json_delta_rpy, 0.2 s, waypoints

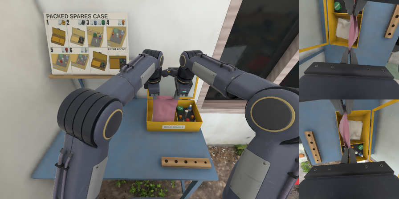R 554 -138 277, 20 8 -98, 98 0 20, 3. L 554 -27 279, 20 -8 -98, -98 0 -20, 5. Base. Head 0 41. Camera 56 -1 697, 75 0 -66, 0 -100 0

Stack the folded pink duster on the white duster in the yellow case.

{"right": {"position": {"x": 14.3, "y": -0.5, "z": -11.0}, "rotation": {"roll": 0.0, "pitch": -0.4, "yaw": 0.0}, "grip": 0.05}, "left": {"position": {"x": 14.3, "y": 0.4, "z": -10.9}, "rotation": {"roll": 0.0, "pitch": -0.4, "yaw": 0.0}}, "base": {"forward": 0.0, "left": -0.2, "turn_left": 0.0}}
